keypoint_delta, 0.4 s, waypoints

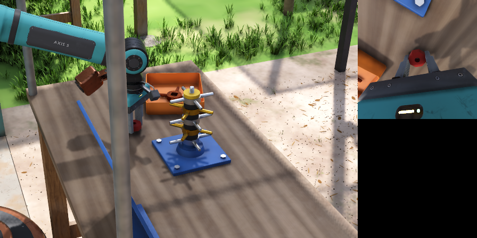R -122 928 1480, 0 100 0, -48 0 -87, 38. Camera 951, 0 52 85, 100 -1 0

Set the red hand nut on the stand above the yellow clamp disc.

R546357469500500487502500515
